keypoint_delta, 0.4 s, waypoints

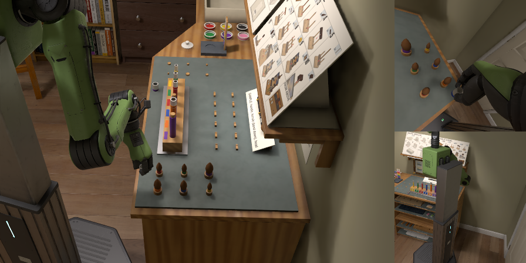R -135 1040 894, -6 100 3, 51 5 -86, 13, tips 15 33 124, 24 61 125, 6 60 125, -10 43 56. Base. Camera 1972, 3 70 71, 100 -4 0

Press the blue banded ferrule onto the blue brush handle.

R522456555484498489480499518t501508498i499496499m500495498r500500500 B500500500
